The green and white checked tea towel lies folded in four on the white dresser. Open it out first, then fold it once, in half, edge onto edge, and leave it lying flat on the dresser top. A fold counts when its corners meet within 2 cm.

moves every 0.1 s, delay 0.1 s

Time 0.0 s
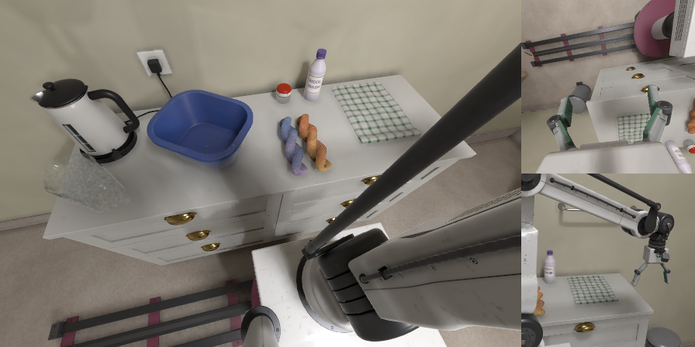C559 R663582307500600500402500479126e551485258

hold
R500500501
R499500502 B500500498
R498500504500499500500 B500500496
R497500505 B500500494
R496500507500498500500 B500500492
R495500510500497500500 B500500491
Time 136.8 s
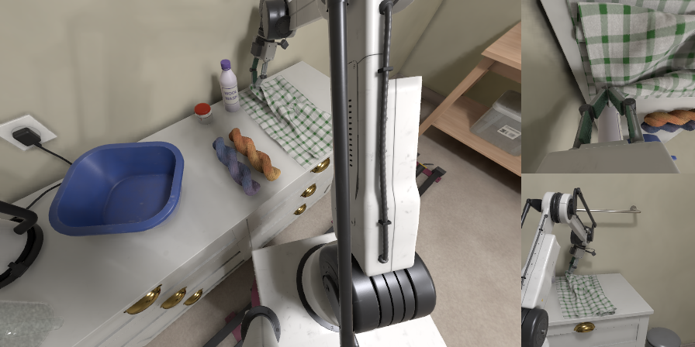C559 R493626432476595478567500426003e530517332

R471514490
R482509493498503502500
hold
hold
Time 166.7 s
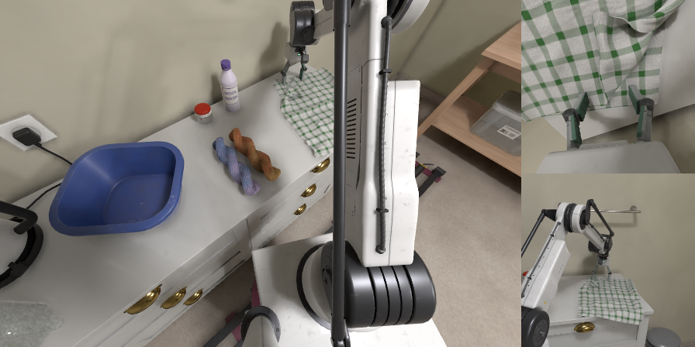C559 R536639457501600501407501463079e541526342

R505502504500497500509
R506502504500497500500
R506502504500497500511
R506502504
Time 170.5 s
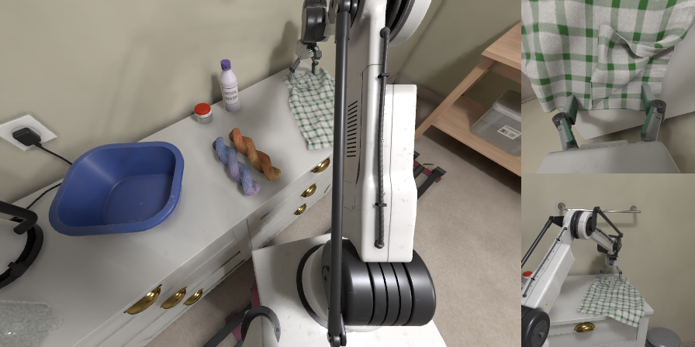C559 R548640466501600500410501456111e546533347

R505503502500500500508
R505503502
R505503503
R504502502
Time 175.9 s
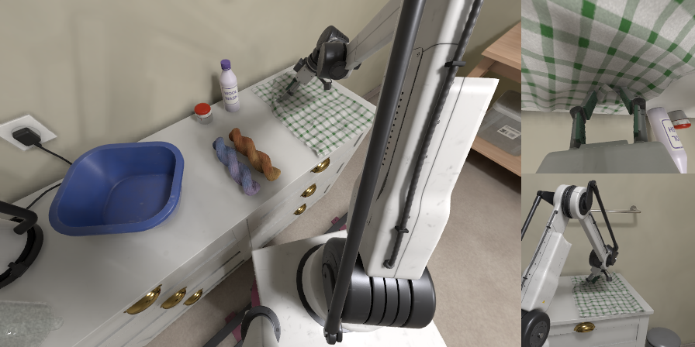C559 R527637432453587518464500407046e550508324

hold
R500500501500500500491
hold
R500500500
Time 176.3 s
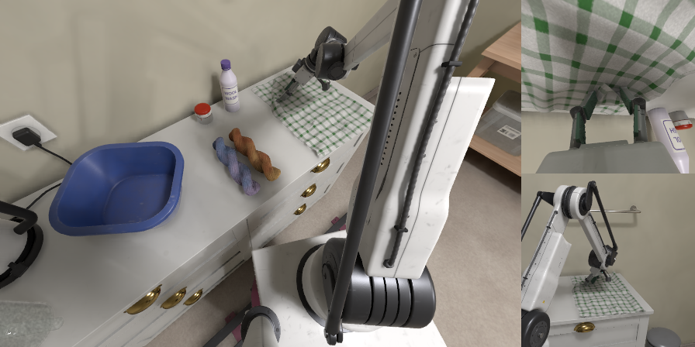C559 R527637432453587518464500407044e550509324

hold
hold
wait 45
R500500500500500500490
hold
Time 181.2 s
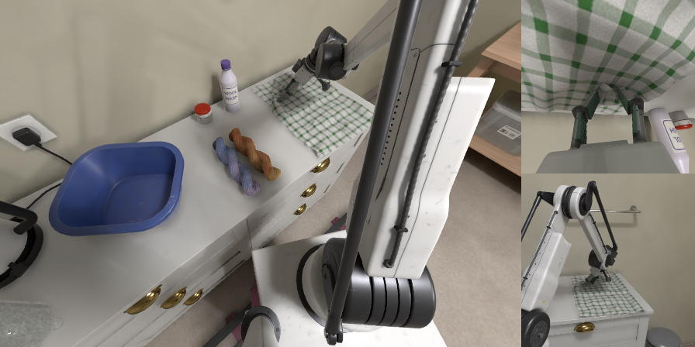C559 R526637432453587518464500407037e550509324

hold
hold
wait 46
R500500500500500500490
R500500500500500500490
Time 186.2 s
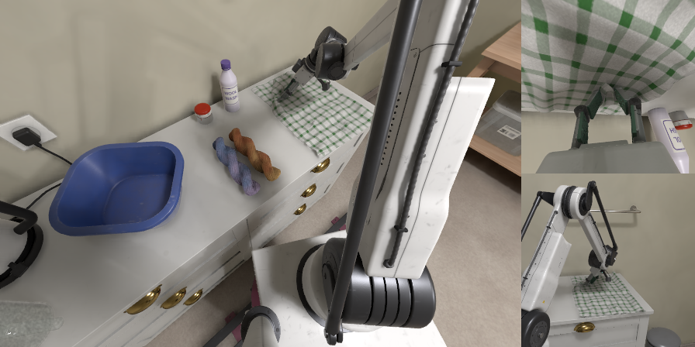C559 R526637432453587518464500407027e550509324

hold
hold
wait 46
R500500500500500500493
hold
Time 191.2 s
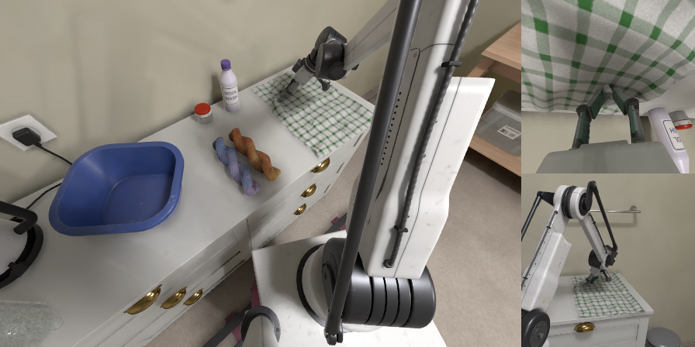C559 R526637432453587518464500407017e550509324

hold
hold
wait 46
R500500500500500500495
R500500500500500500495
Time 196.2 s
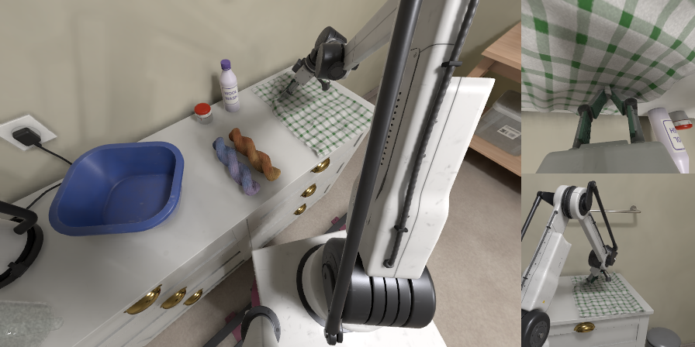C559 R526637432453587518464500407009e550509324

hold
hold
hold
hold
R500500500500500500490
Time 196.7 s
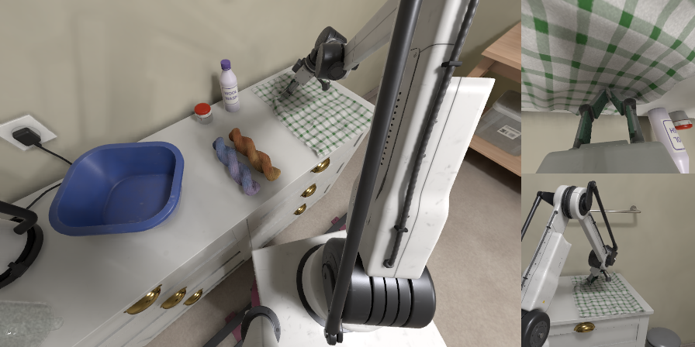C559 R527637432453587518464500407004e550509324

hold
hold
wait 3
R497494501499493497500
R494487501499484493500
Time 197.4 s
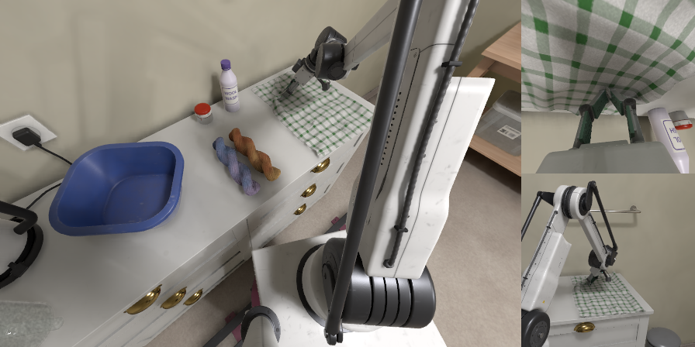C559 R527637432453587518464500407003e550509324

R490480502498475490500
R488476501498470488500
R486477501499468487500
R486480501501467487500
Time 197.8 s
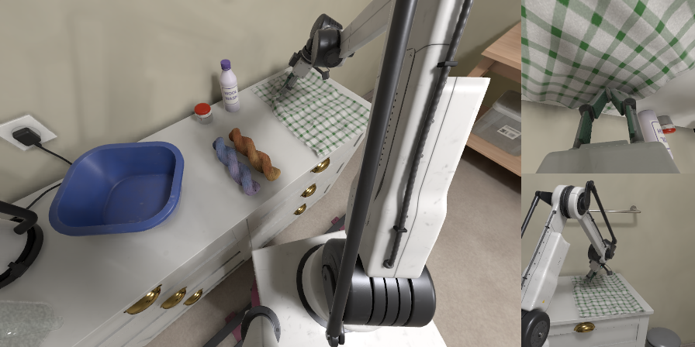C559 R524632433459591507484501401003e547509325

R486485501503466487500
R487490501505466488500
R487493501506465488500
R486495501506465488500
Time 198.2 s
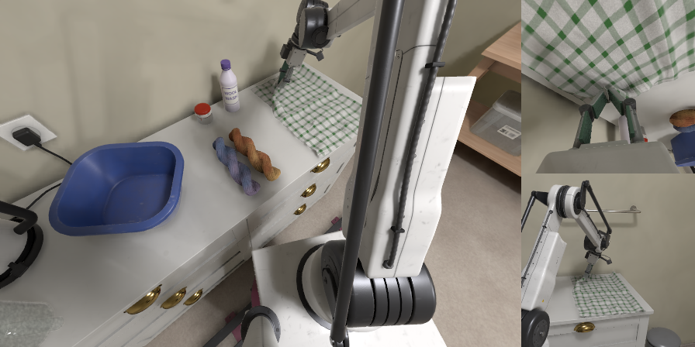C559 R520627433471596497521503402003e542509325

R486496501507465488500
R485498500507466488500
R486499500507466488500
R485500500507466488500
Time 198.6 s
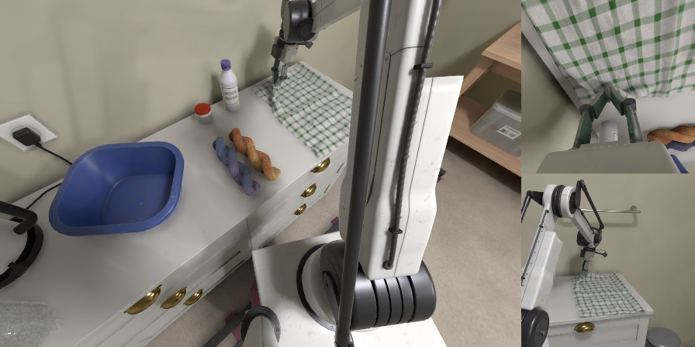C559 R516625433486599495556504417003e537509324

R484501500509467488500
R482503500512468489500
R480505500516469490500
R479508500518469492500
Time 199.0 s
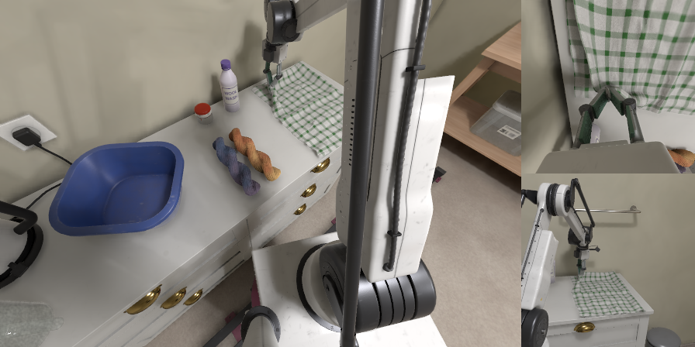C559 R511626433499600502582502443003e532508322

R478510500520470493500
R478511500520471493500
R480510499519474494500
R483509499516477495500
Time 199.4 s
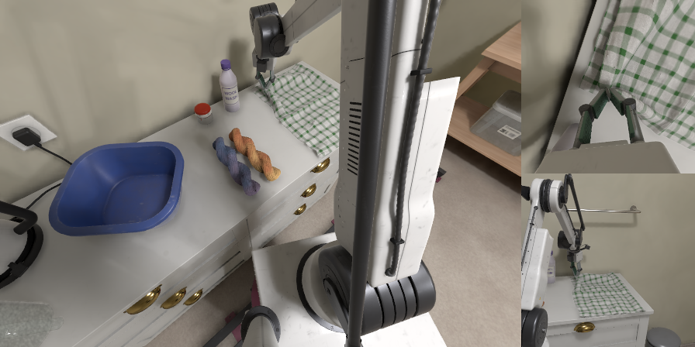C559 R504629433504597522596502473003e529504317

R488506499511485496500
R493503500506491498500
R497501500
hold
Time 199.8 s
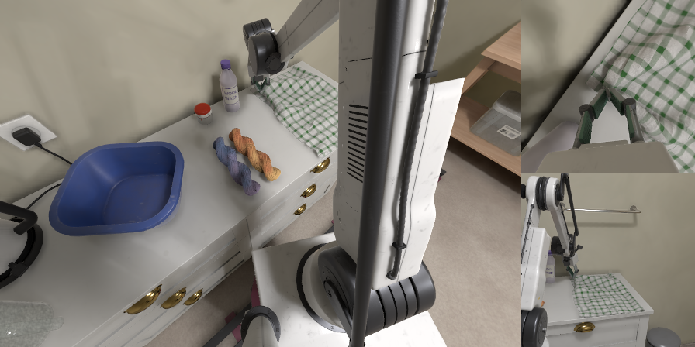C559 R500631433503593537600500493003e527503314

hold
hold
R497504506
R495508511
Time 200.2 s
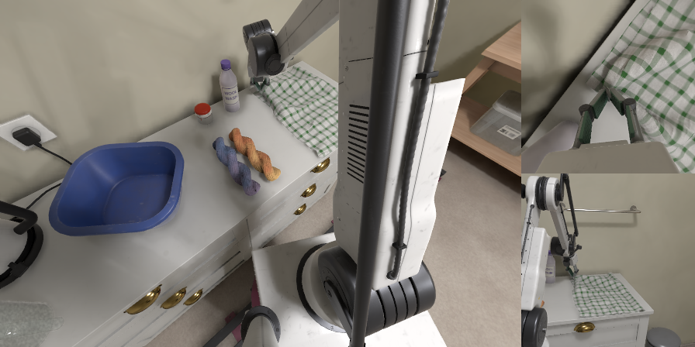C559 R499631433503593537600500494003e527503314

R493511515
R493510514500500500516
R494506510
R496502506500500500527
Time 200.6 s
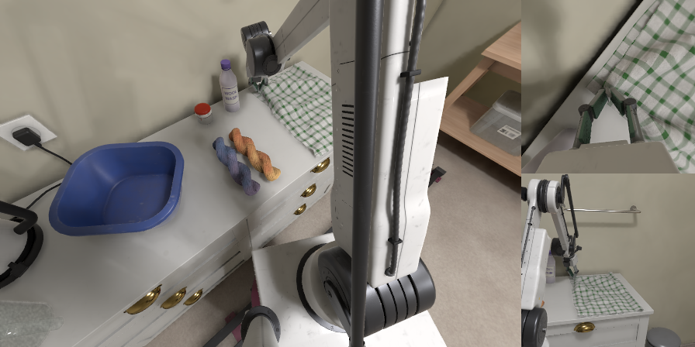C559 R497634437503593537600500494010e526506318

R497498502
R498495501500500500507
R499490501
R500485500
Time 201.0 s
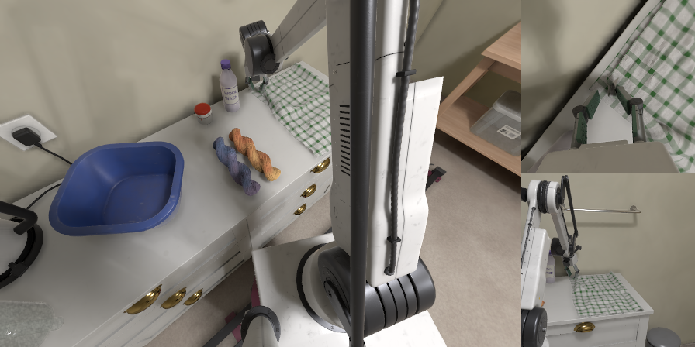C559 R496633438503593537600500494035e525506318

R501479500
R504475499500501501500
R515475498498505501500
R529479496495510502500
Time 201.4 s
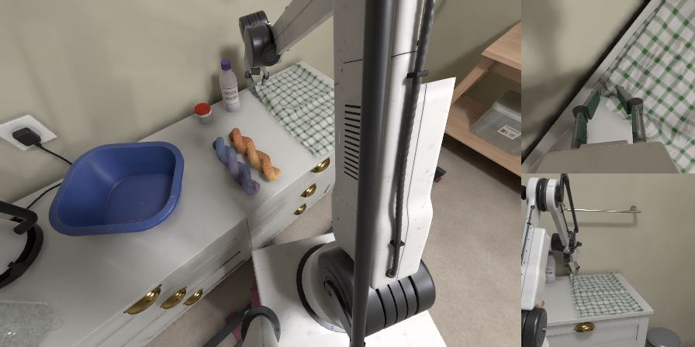C559 R497627438502593537600500493035e526504316

R545485495492516504500
R557491495489520505500
R565494494487523505500
R568496493487524505500
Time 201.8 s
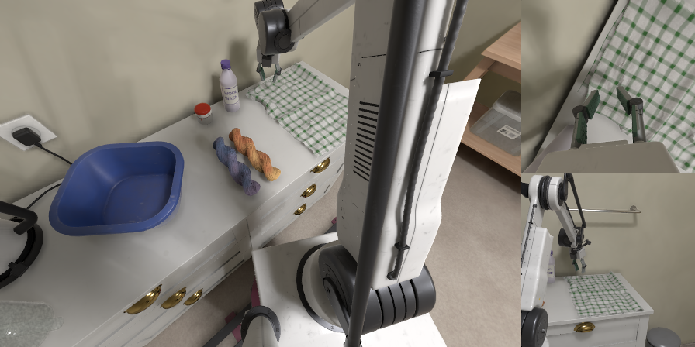C559 R511622437504596528597503477035e531502313

R569497493486524505500
R569497493486524505500
R567497494487523505500
R562497494488522505500
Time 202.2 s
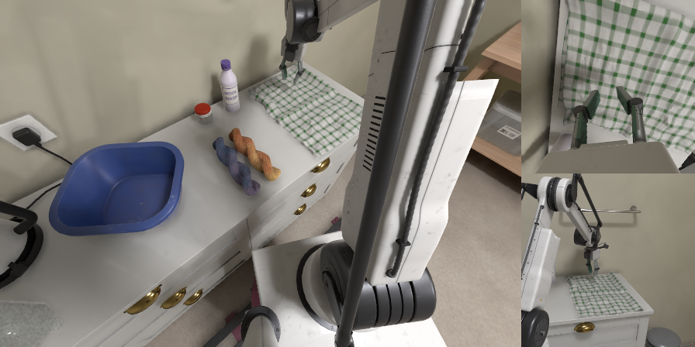C559 R532621435503599513588503452035e539502315

R552497495490519504500
R539498496492514503500
R524498498495509501500
hold
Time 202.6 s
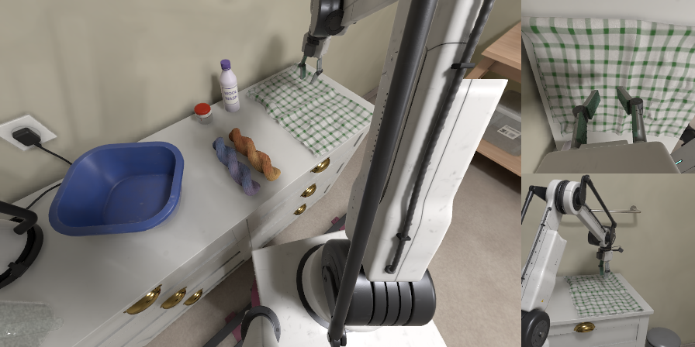C559 R547620433500600502577501437035e546504318

hold
hold
hold
hold
R509506500500502500500
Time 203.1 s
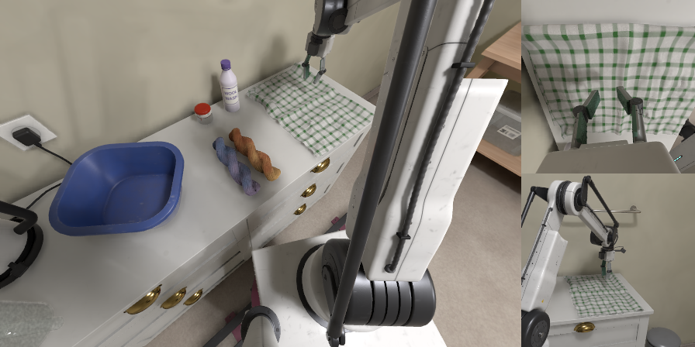C559 R550620433500600500575500433035e547505319

R519512501500505500500
R532520502500509500500
R541525503500512500500
R541527502500512500500
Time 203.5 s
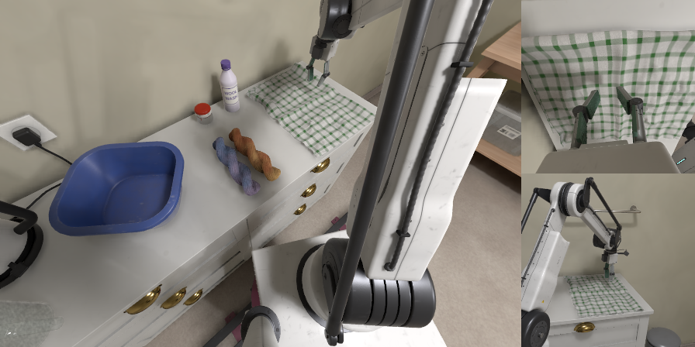C559 R556624433500600500571500429035e549506321

R536527502500510500500
R524525501500507500500
R514524501
R507522500
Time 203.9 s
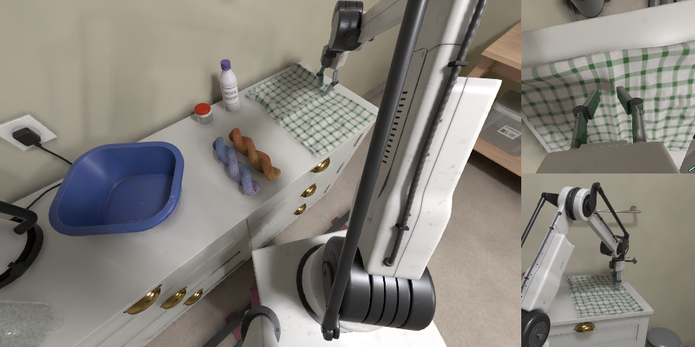C559 R567632434500600500563500422035e553510325

R503520500
R501514500
R500508500
hold
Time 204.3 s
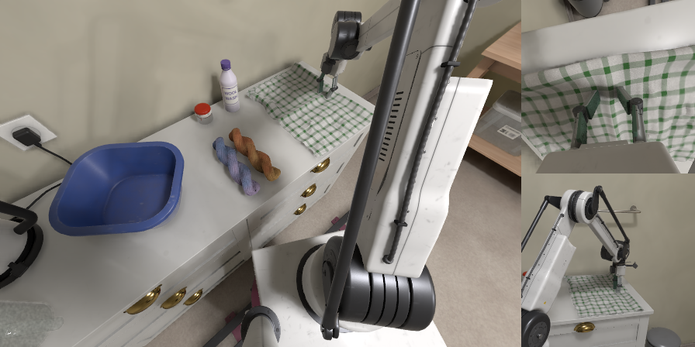C559 R568638434500600500562500422035e555512328

hold
hold
R500501500
R500501500500500500492
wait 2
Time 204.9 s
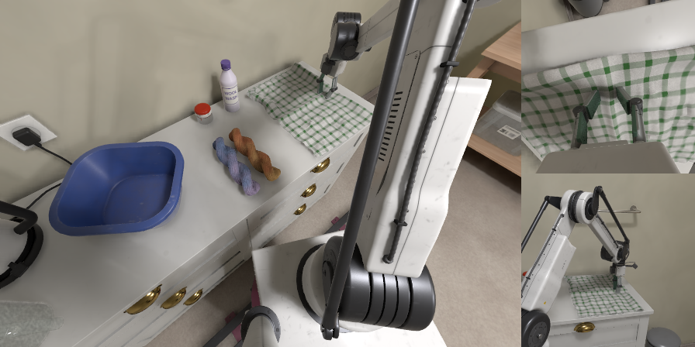C559 R568638434500600500562500422029e555512328

R500500500
R500500500500500500493
hold
hold
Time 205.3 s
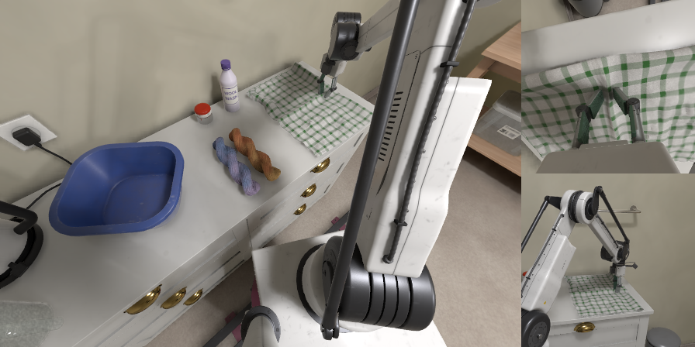C559 R568638434500600500562500422020e555512328

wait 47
R500501500500500500493
hold
hold
R500501500500500500504
hold
hold
hold
hold
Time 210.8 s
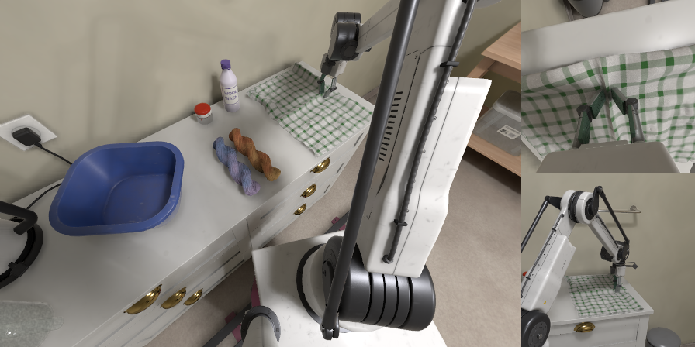C559 R568639434500600500562500422014e555512328

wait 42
R500500500500500500494
hold
hold
hold
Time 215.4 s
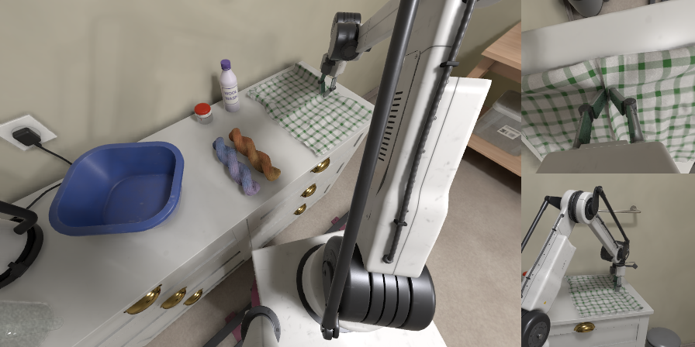C559 R568639434500600500562500422006e555512328

R500500500500500500495
hold
hold
hold
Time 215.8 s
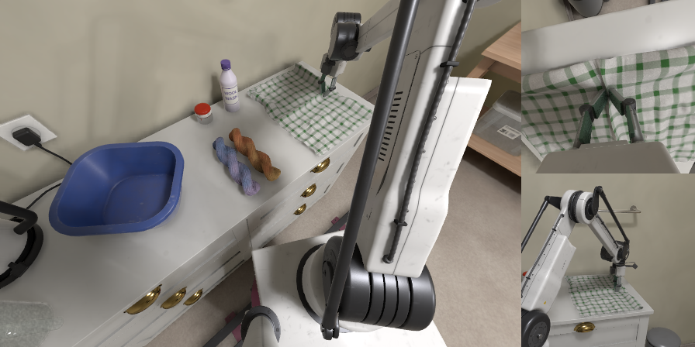C559 R568639434500600500562500422003e555512328

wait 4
R503497502
R505493504
R509492507
R510494509
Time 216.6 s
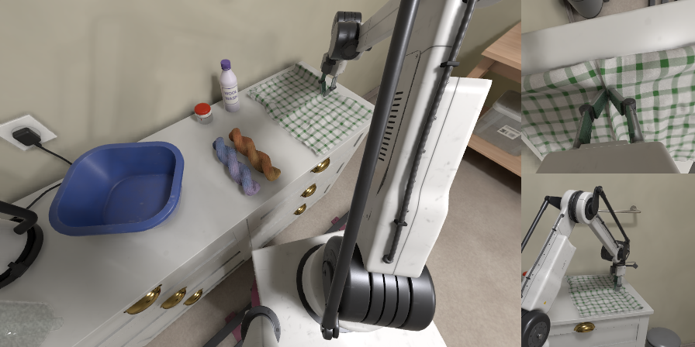C559 R568638434500600500562500422003e555512328

R511497510
R511499510
R508499507
hold
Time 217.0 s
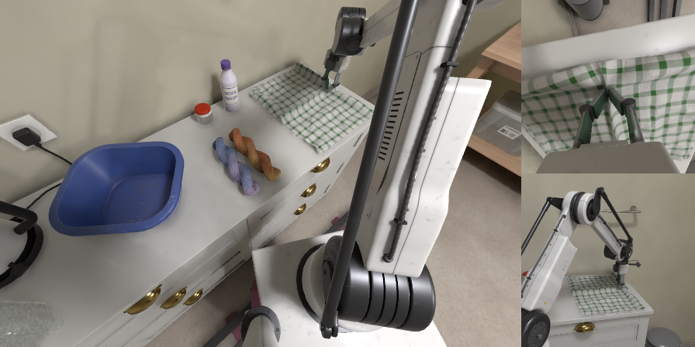C559 R572636437500600500562500422003e556513329

hold
hold
hold
R507498506
R514496511
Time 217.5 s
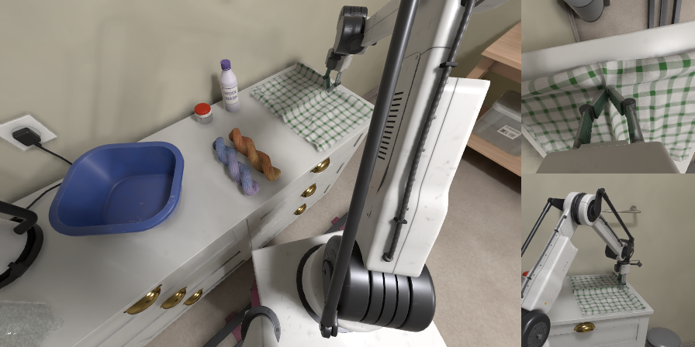C559 R573636438500600500562500422003e557514330

R514496511
hold
hold
hold
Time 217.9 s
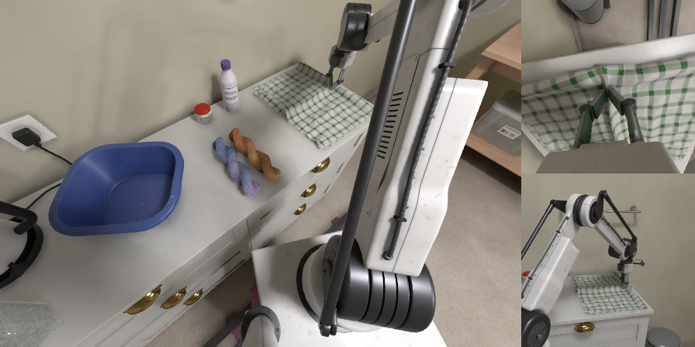C559 R576635441500600500562500422003e558516331

hold
hold
R502505502
R504509503
R504512503
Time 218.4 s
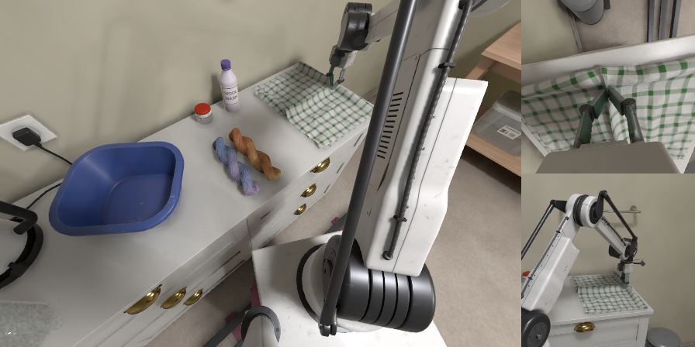C559 R577635441500600500562500422003e558516332

R502510502500500500510
R501507501500500500509
hold
hold
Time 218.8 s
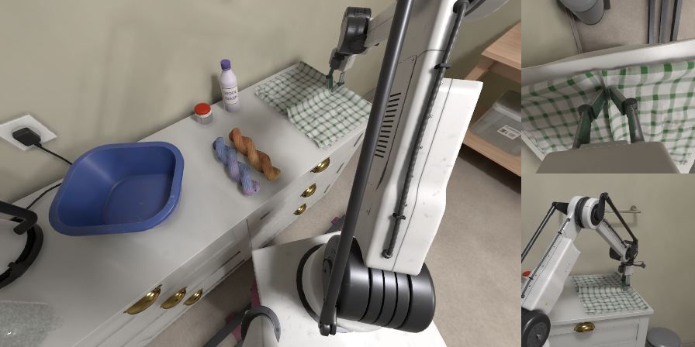C559 R578638442500600500562500422010e559518333

R500501500500500500510
hold
R500500500
hold
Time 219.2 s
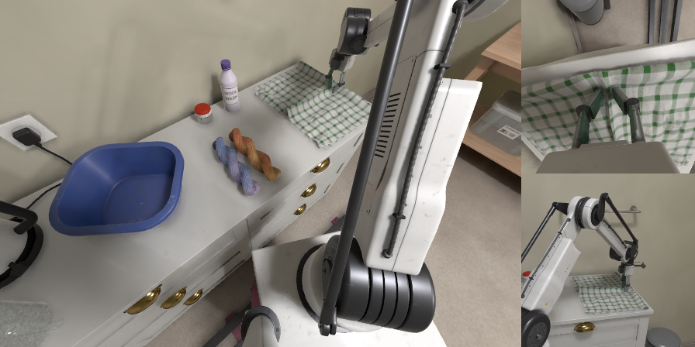C559 R578638442500600500562500422022e559518334

R500501500500500500510
hold
R500500500
hold
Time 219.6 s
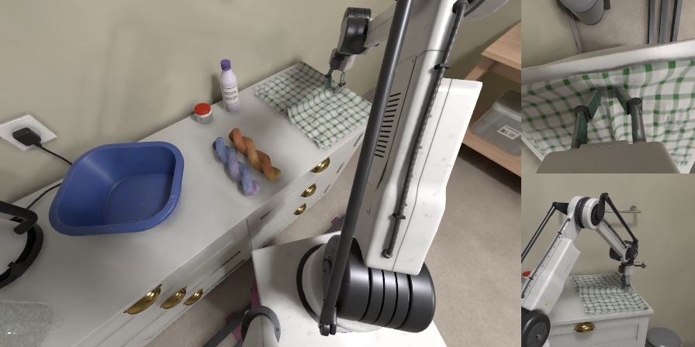C559 R578638442500600500562500422032e559518334

R500501500500500500508
hold
hold
hold
